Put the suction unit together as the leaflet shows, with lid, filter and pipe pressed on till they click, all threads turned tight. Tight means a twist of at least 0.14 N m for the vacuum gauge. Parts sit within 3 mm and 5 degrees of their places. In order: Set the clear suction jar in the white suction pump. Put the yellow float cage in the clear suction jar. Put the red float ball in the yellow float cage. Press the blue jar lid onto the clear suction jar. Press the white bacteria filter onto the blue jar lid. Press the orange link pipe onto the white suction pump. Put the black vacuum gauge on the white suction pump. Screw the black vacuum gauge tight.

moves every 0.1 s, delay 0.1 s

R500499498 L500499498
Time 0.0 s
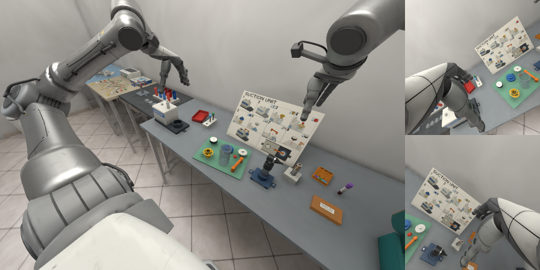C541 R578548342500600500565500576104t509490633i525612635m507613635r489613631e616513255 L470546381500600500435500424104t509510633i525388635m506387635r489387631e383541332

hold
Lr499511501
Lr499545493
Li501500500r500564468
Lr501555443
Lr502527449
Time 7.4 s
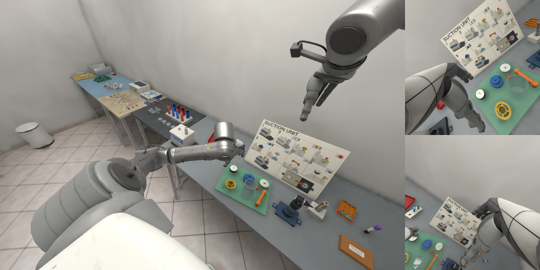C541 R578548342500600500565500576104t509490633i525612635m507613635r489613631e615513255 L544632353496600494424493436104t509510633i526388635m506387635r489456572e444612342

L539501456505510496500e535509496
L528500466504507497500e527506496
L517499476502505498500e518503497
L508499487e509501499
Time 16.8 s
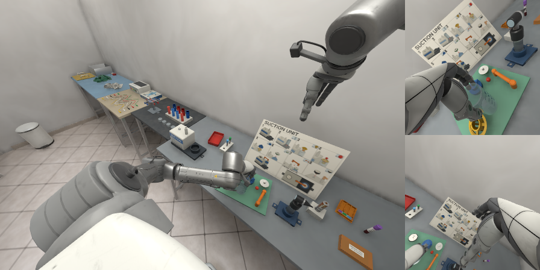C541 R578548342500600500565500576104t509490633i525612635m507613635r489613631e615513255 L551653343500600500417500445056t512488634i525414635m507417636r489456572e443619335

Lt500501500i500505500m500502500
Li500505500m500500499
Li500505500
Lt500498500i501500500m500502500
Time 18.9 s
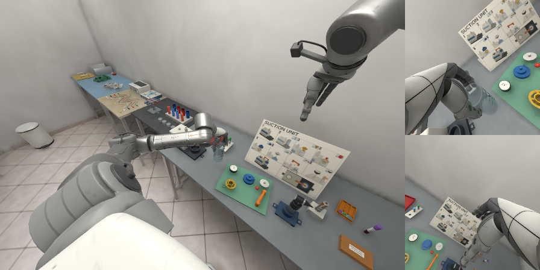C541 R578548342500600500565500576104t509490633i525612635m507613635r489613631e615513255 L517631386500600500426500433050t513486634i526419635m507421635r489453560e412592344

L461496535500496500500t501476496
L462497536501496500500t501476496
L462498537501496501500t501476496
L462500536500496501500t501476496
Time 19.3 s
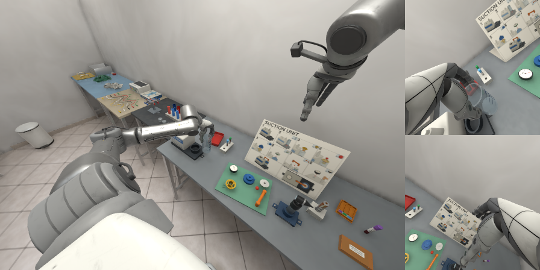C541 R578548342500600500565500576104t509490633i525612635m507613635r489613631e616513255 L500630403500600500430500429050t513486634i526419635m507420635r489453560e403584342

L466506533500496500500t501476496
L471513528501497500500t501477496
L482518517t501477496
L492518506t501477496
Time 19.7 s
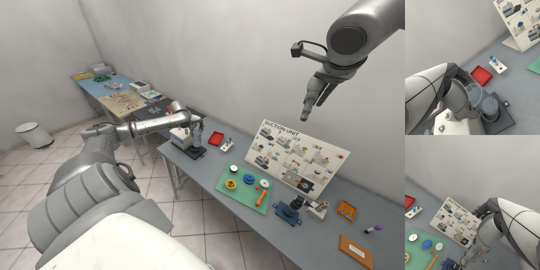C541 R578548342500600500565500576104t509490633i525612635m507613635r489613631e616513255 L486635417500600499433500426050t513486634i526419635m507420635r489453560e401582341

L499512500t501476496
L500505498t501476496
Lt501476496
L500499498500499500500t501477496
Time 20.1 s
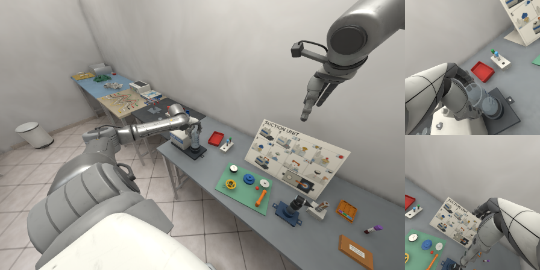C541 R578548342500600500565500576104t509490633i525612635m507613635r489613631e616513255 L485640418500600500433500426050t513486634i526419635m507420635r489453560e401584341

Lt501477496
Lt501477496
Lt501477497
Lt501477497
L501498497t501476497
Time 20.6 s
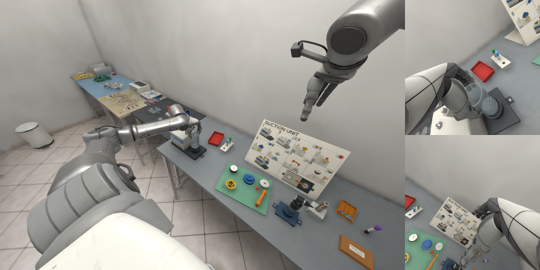C541 R578548342500600500565500576104t509490633i525612635m507613635r489613631e616513255 L485640418500600499434500425050t513486634i526419635m507421635r489453560e402584341

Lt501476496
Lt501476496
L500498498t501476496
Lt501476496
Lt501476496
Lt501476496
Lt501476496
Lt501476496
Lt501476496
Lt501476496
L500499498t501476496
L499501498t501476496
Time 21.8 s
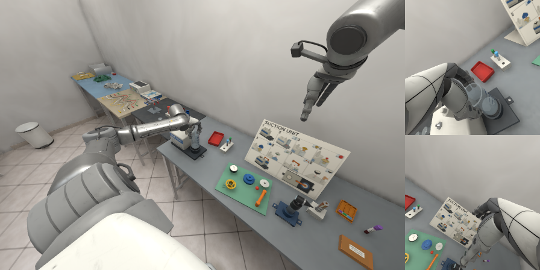C541 R578548342500600500565500576104t509490633i525612635m507613635r489613631e616513255 L485640418500600499434500425050t513486634i526419635m507421635r489453560e401585341

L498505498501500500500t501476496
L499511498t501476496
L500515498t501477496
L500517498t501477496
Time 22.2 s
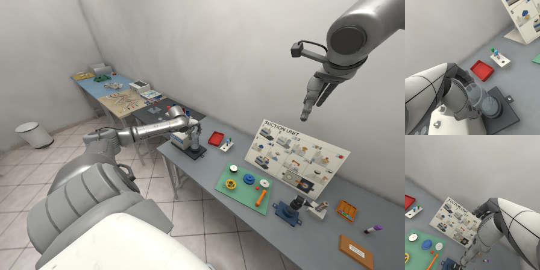C541 R578548342500600500565500576104t509490633i525612635m507613635r489613631e616513255 L485644418500600500434500425050t513486634i526419635m507421635r489453560e402587340

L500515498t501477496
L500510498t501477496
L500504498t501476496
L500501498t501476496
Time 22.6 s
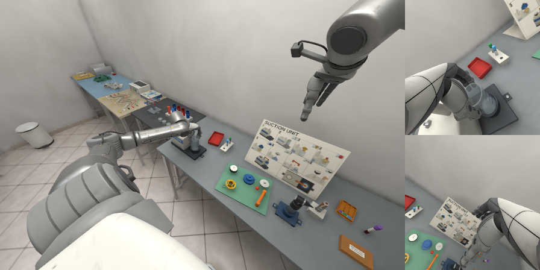C541 R578548342500600500565500576104t509490633i525612635m507613635r489613631e616513255 L485650418500600500434500425050t513486634i526419635m507421635r489453560e403590339

Lt501477496
Lt501477496
Lt501477496
L500498499t500487499i499506499m500507498
Lt500499500i500501500m500501500
L500497499t500501500i500499500m500499500
hold
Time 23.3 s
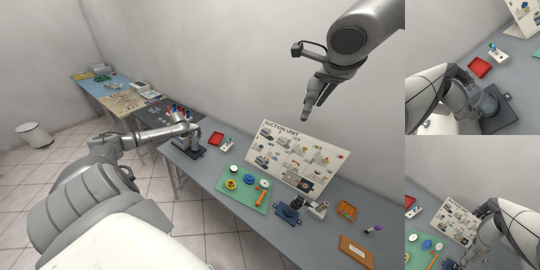C541 R578548342500600500565500576104t509490633i525612635m507613635r489613631e616513255 L485650418500600500434500425053t512489634i526419635m507420636r489453560e403590339

Lt500499500i500499500m500499500
L500497498t500501500i500499500m500499500
L500491498t499504500i500495500m500495500
L500481498t499505500i500491500m500490500r500502505
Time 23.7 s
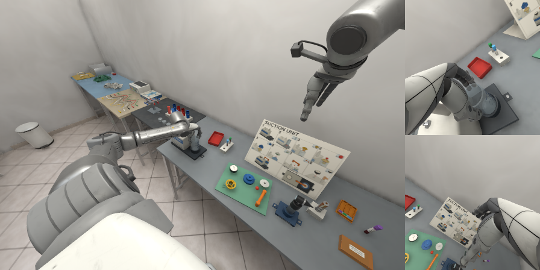C541 R578548342500600500565500576104t509490633i525612635m507613635r489613631e616513255 L485649418500600500434500425057t512490634i526417635m507417636r489453560e403590339

L505473492500502500500t500503500i500493500r500501506
L514470481500506500500t500499500m500495500r500501506
L522475470500510500500t501497500r500501506
L529487461500511500500t501496500
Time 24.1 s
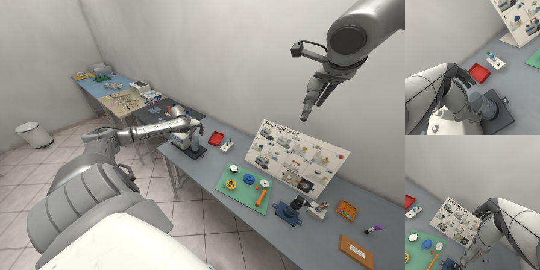C541 R578548342500600500565500576104t509490633i525612635m507613635r489613631e616513255 L490637411500600501428501431066t512491634i526410635m507409636r489455567e401584340

L532498456499511500500r500501504
L533503456499512500500r500501502
L532506456499512500500
L532507455500511499500
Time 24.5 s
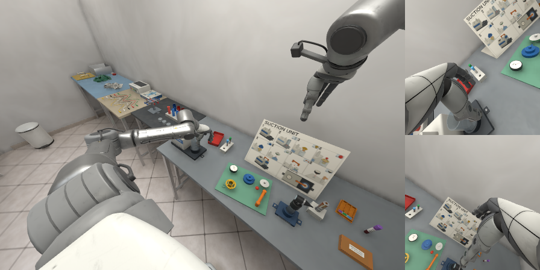C541 R578548342500600500565500576104t509490633i525612635m507613635r489613631e616513255 L504638392500600500417500444063t512489634i526410635m507409636r489457571e403588340

L532509455500511499500
L532511456499512500500
L532511456499512500500
L531512456500511500500
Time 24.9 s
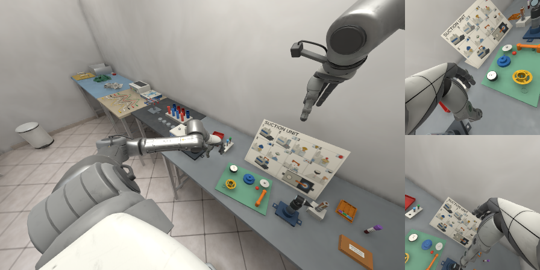C541 R578548342500600500565500576104t509490633i525612635m507613635r489613631e615513255 L518643373500600500409500460063t512489634i526410635m507409636r489457571e410597340

L531512456500511500500
L530513456499512500500
L529515458499512499500
L526520463500510499500
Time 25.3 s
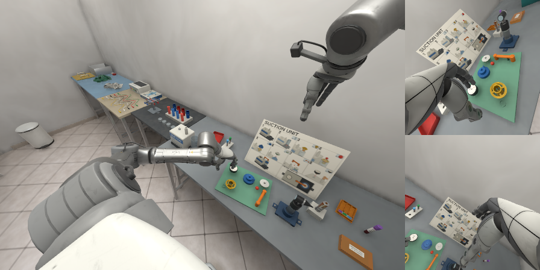C541 R578548342500600500565500576104t509490633i525612635m507613635r489613631e615513255 L531650355500600500403500476063t512489634i526410635m507409636r489457571e419606339

L519523472500508500500
L510522484
L504516494
L500509498
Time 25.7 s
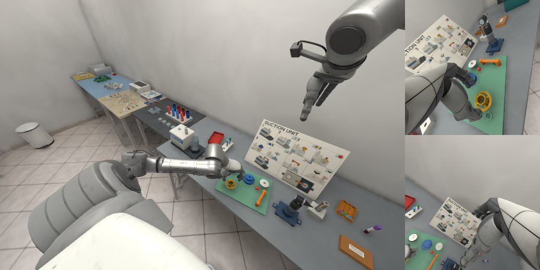C541 R578548342500600500565500576104t509490633i525612635m507613635r489613631e615513255 L537659347500600500401500483063t512489634i526410635m507409636r489457571e424612336

L500503499500501500500
L500501499
hold
hold
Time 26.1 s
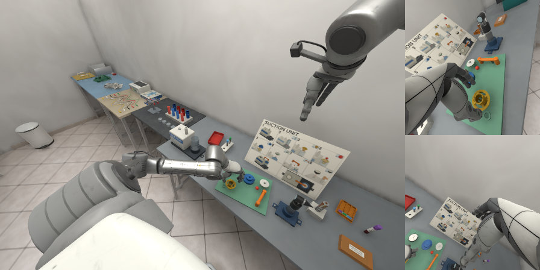C541 R578548342500600500565500576104t509490633i525612635m507613635r489613631e615513255 L537660347500600500401500484063t512489634i526410635m507409636r489457571e425613336

hold
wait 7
L500501499t501497500i499504500m500504500
L500502499t501493500i499507500m500507500
L500503498t502490500i500510500m500510500
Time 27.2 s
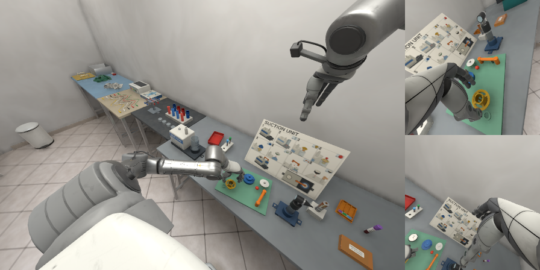C541 R578548342500600500565500576104t509490633i525612635m507613635r489613631e615513255 L537661347500600500401500484057t513486634i525413635m507412636r489457571e425613335

L500503498t502489500i500511500m500511499
L500502499t502490500i500510500
L500502499t501493500i500505500m500506500
L500502498t500498500i500503500m500504500
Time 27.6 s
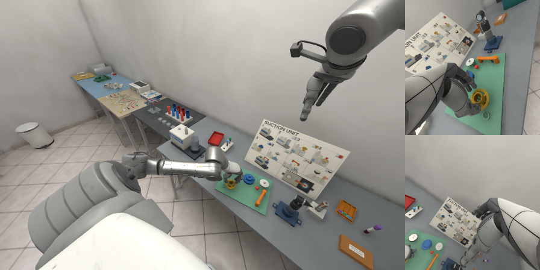C541 R578548342500600500565500576104t509490633i525612635m507613635r489613631e615513255 L537663347500600500401500484034t515474634i525425635m507423635r489457571e425613335

L500502498t500501500m499500500
L500502499t500496499i500504499m500502499r500500499
L500502499t500500501i500501500m500501500r501500500
Lt500498500i500501500m500501500r501500500
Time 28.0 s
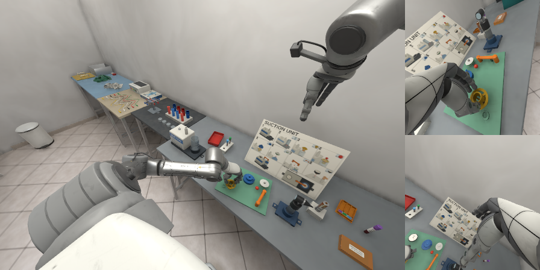C541 R578548342500600500565500576104t509490633i525612635m507613635r489613631e615513255 L537664347500600500401500484029t515472634i526428635m507426635r489457571e425614334

L500501498t500491498i499504499m500504499r500500498
L500503498t500497500i500501500m500501500r499500500
L500504499t500501500i500499500
L500503499t499505501i501497501m500498501
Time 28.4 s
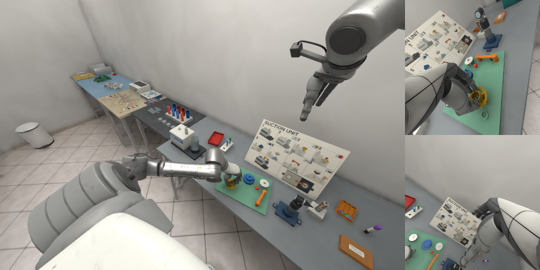C541 R578548342500600500565500576104t509490633i525612635m507613635r489613631e615513255 L537665347500600500401500484026t515470634i525428635m507427635r489457571e425614334

Lr500500501
hold
Li500499500
Lt500499500i500501500m500502500
Lt501495500i500505500m500505500
hold
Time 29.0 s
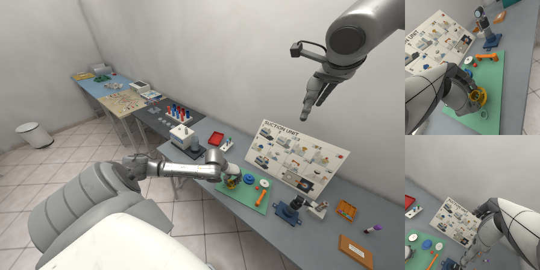C541 R578548342500600500565500576104t509490633i525612635m507613635r489613631e615513255 L537666347500600500401500484027t515472634i526428635m507428635r489457572e425615334

Li500505500m500505500
Lt500501500i499500500m500505500
Lm500505500
Lt500495499i499503499m500501499r500500499
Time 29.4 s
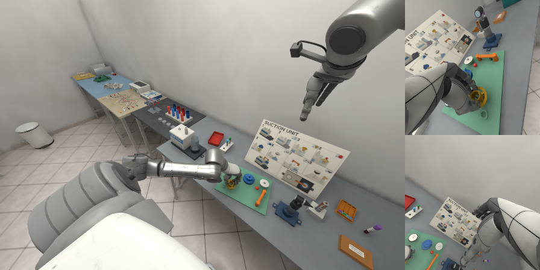C541 R578548342500600500565500576104t509490633i525612635m507613635r489613631e615513255 L537666347500600500401500484024t515472634i525430636m507433636r489457572e425614334

Lt501488497i500506498m500502498r500499497
Lt501485496i500507498m500503498r500500497
Lt501489498i499506499m500503499r500500497
Lt501490498r500500497
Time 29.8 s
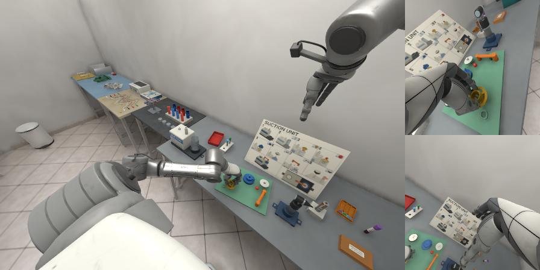C541 R578548342500600500565500576104t509490633i525612635m507613635r489613631e615513255 L537666347500600500401500484021t515469634i526431635m507433635r489456569e425615334

Lt500490498r500500497
Lt501490497i499507498m500504498r500500497
Lt500489497r500499497
Lt500489497i499508498r500499497
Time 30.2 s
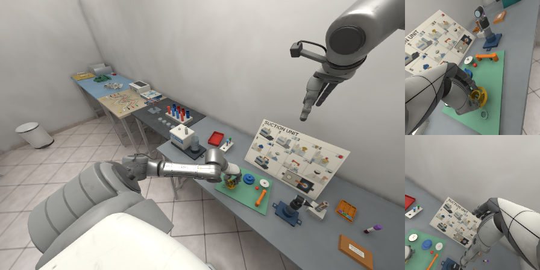C541 R578548342500600500565500576104t509490633i525612635m507613635r489613631e615513255 L537666347500600500401500484021t515469634i526431636m507433635r489456565e425615334

L500497498t501488497r500499497
L500487499500499499500t501488497r500499497
L498475502500498499500t501488497
L490468512500495500500t501487497r500499498
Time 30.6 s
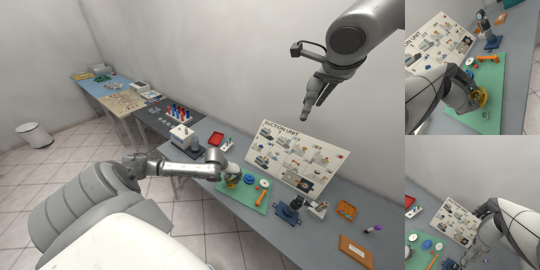C541 R578548342500600500565500576104t509490633i525612635m507613635r489613631e615513255 L536660348501600500402500483021t515469634i526431636m507433635r489455561e424613335

L481465524500491501500t501487497r500499499
L474468533500489500500t500487497
L471473537500489500500t501486496i499509497m499505498
L470476538500489500500t500486496
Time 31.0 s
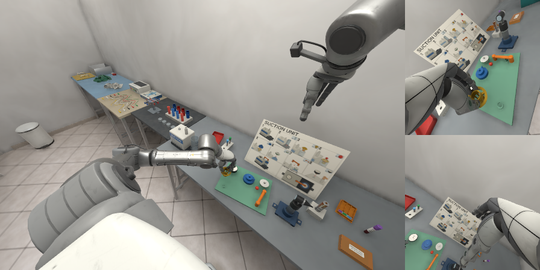C541 R578548342500600500565500576104t509490633i525612635m507613635r489613631e615513255 L526647361500600499405500468021t515469634i526431636m507433635r489454560e415603339

L470477539500489501500t500486496
L470477539500489501500t500486496m500504499
L471477538501489500500t500486496m500503499
L470477538501489500500t500486496
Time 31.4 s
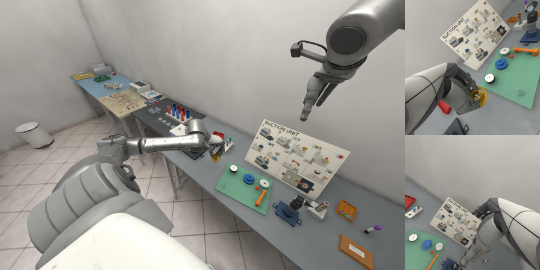C541 R578548342500600500565500576104t509490633i525612635m507613635r489613631e615513255 L513637379500600499412500453020t515468634i527431636m506434634r489454560e406591341

L470477539500489501500t500487496
L469479540500489501500t500487496
L469481540501489501500t500487496
L469484540501489501500t500487496
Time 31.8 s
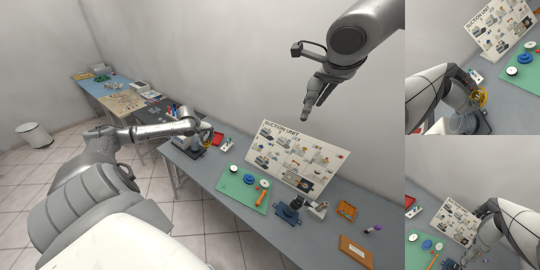C541 R578548342500600500565500576104t509490633i525612635m507613635r489613631e616513255 L499629397500600499421499439020t515468634i527431636m506434634r489454560e401581342

L469488540501489500500t500487496
L470496538501489500500t500487496
L473504534500491501500t500487496
L483511521501494501500t500487497
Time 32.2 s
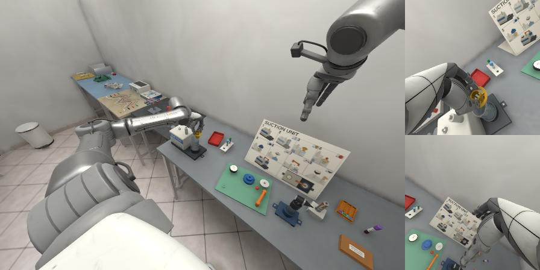C541 R578548342500600500565500576104t509490633i525612635m507613635r489613631e616513255 L486627415500600498432499427020t515468634i527431636m506434634r489454560e399577342

L494516508t500487497
L499513501t500487497
L500505498t500487496
L500501497t500487496
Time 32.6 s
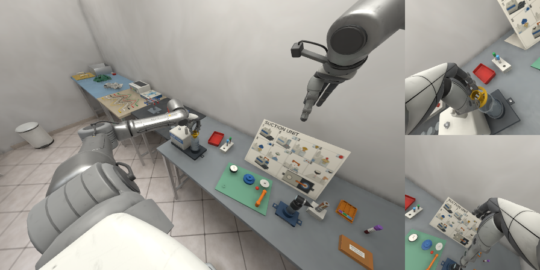C541 R578548342500600500565500576104t509490633i525612635m507613635r489613631e616513255 L485632418499600499433499426020t515469634i527431636m506434634r489454560e400580341

Lt500487496i498510497
Lt500487496
Lt500487496
L500499498500500499500t500487496
L498500499498500498500t500487496
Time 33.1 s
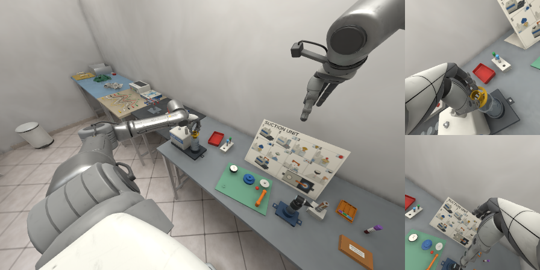C541 R578548342500600500565500576104t509490633i525612635m507613635r489613631e616513255 L485633417500600499433500426020t515469634i527431636m506434634r489454560e400580341

L496503499497500496500t499487496
L497508499498500497500t499487497
L499514498499500499500t499487497
L501516498t499487497
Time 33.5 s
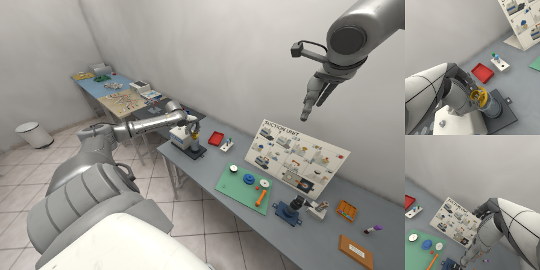C541 R578548342500600500565500576104t509490633i525612635m507613635r489613631e616513255 L484637418504600496433499426020t515469634i527431636m506434634r489454560e400582341

L501515498t499486496
L500511498t499486496m501502499
L500506498t499486496
L500502498t499487496
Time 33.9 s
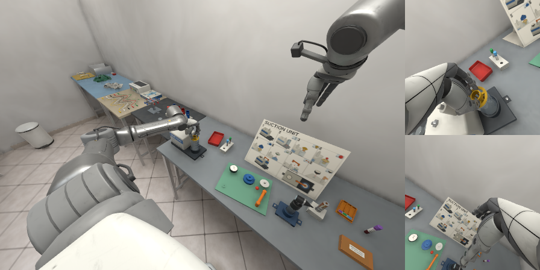C541 R578548342500600500565500576104t509490633i525612635m507613635r489613631e616513255 L484642417504600496433499426020t515469634i527431636m507433634r489454560e401585340

Lt499487496
L500499499t499487496
Lt499487496
Lt499490498i498507498m500502500
Lt500497499i499503499m500501500
L500498498t500501500i500499500m500499500
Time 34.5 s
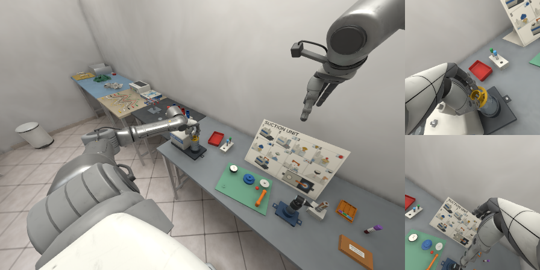C541 R578548342500600500565500576104t509490633i525612635m507613635r489613631e616513255 L484643418504600496433499426021t515469634i526431636m507433635r489454560e401585340

hold
Li500499500m500499500
L500497498t500501500i500499500m500498500
L500494498t500503500i500497500m500497500
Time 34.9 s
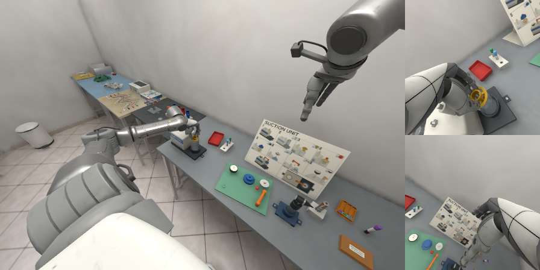C541 R578548342500600500565500576104t509490633i525612635m507613635r489613631e616513255 L484642417504600496433499426024t515470634i527429636m507432635r489454560e401585340

L501485498m500496500
L504476496500498500500i500497500r500501502
L517477484500495500500t500499500m500497500r500501506
L532484471500493501500i499500500
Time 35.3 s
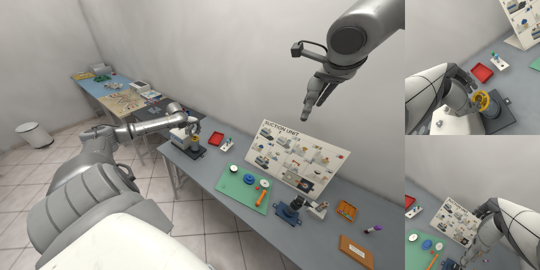C541 R578548342500600500565500576104t509490633i525612635m507613635r489613631e616513255 L487635415504600496436500423030t515473634i527426636m507428635r489455562e400583340

L541493465501491501500t500499501m500499501r500501506
L543500464501490501500r500501505
L543505463500491500500r500501505
L543507463500491500500r500501503
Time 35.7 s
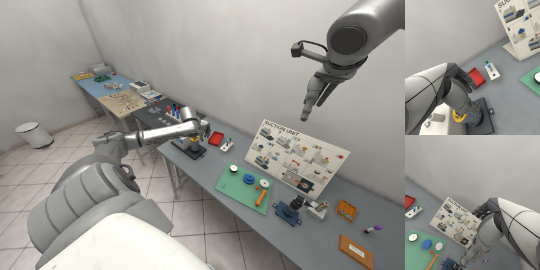C541 R578548342500600500565500576104t509490633i525612635m507613635r489613631e615513255 L505634400503600497448500415029t515472635i526426636m507427636r489456569e410594341

L542508464500491501500
L542509464500491501500
L542512464500491501500
L542513464500491501500
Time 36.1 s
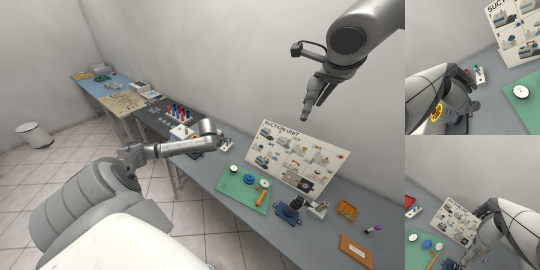C541 R578548342500600500565500576104t509490633i525612635m507613635r489613631e615513255 L524639384502600498461499408029t515472635i526426636m507427636r489457571e428608341

L541514465501491501500e547524494
L541515466501491501500e548521492
L541514465500492501500e550520489
L542513465500492500500e551518487
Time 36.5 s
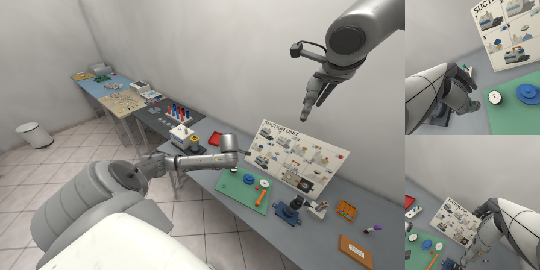C541 R578549342500600500565500576104t509490633i525612635m507613635r489613631e615513255 L542646369501600499474499404029t515472635i526426636m507427636r489457571e448618337

L542514465501491500500e552516485
L541514465500491501500e552513482
L541515466500491501500e551510479
L540517466501491501500e549507477
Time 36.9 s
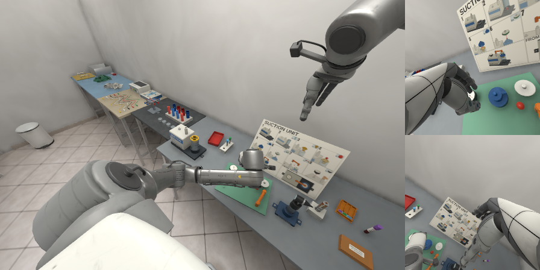C541 R578548342500600500565500576104t509490633i525612635m507613635r489613631e615513255 L560653355501600499488499401029t515472635i526426636m507427636r489457571e470625328

L537520469501491500500e544506477
L531522474500492500500
L519522483
L509519491500499500500
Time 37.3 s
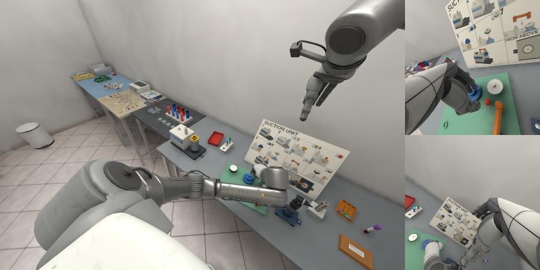C541 R578548342500600500565500576104t509490633i525612635m507613635r489613631e614513256 L573662344499600500498500400029t515472635i526426636m507427636r489457571e485627319

L502512497
L499506499500500499500
hold
hold
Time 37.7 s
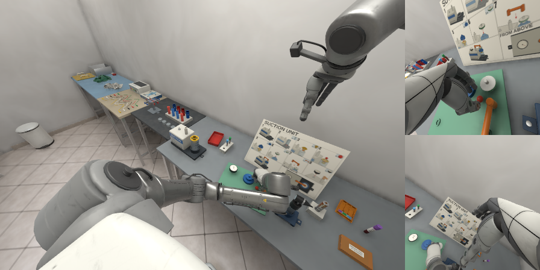C541 R578548342500600500565500576104t509490633i525612635m507613635r489613631e615513255 L574666343500600500499500400029t515472635i526426636m507427636r489457571e486628318

hold
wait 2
L498499500
hold
hold
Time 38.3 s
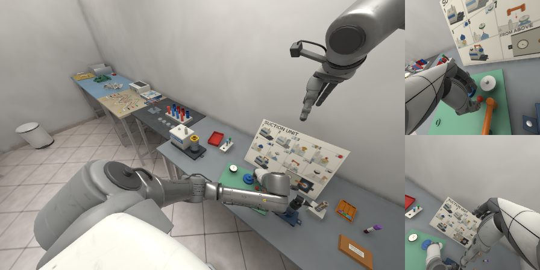C541 R578548342500600500565500576104t509490633i525612635m507613635r489613631e615513256 L574666344500600500499500400029t515472635i526426636m507427636r489457571e485628318

hold
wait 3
L498502499
L497505498
L497508498
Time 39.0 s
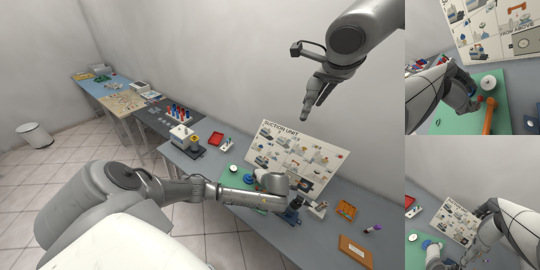C541 R578548342500600500565500576104t509490633i525612635m507613635r489613631e615513256 L573667343500600500499500400029t515472635i526426636m507427636r489457571e484628317

L499510499
L499509499
L499508499
L500507500
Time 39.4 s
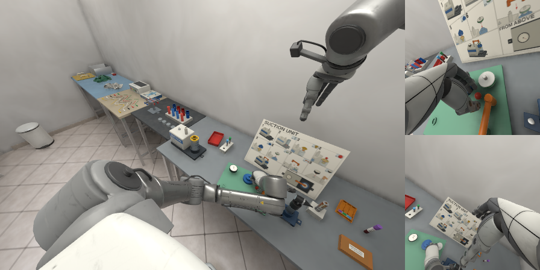C541 R578548342500600500565500576104t509490633i525612635m507613635r489613631e615513256 L573672343500600500499500400029t515472635i526426636m507427636r489457571e484629316

L500505500
L499503499
L499503499m500499500
L499502499
